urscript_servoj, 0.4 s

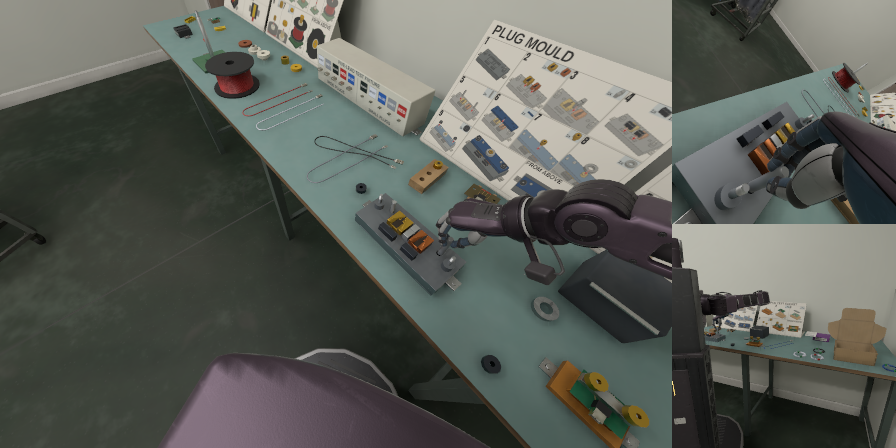R joints 99 55 -110 123 94 -37 -15, 414 -76 86, 6 4 -100, 23 97 5, 3, tips 12 32 104, 20 47 105, 6 48 105, -8 35 47, -18 35 43. Torso joints 591. Base. Camera 115 25 500, 51 22 -83, 40 -92 0
servoj([1.7209, 0.9615, -1.9206, 2.1404, 1.6334, -0.6449, -0.2534])
rq_move(245)
set_thumb([0.012, 0.032, 0.104])
set_index([0.020, 0.047, 0.105])
set_middle([0.006, 0.048, 0.105])
set_ring([-0.008, 0.035, 0.047])
set_little([-0.018, 0.035, 0.043])
set_torso([0.591])
set_base([0.000, 0.000, 0.0000])

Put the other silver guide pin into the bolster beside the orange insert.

servoj([1.7079, 0.9529, -1.9230, 2.1286, 1.6266, -0.6362, -0.2569])
rq_move(255)
set_thumb([0.014, 0.045, 0.099])
set_index([0.018, 0.039, 0.103])
set_middle([0.005, 0.041, 0.101])
set_ring([-0.008, 0.035, 0.048])
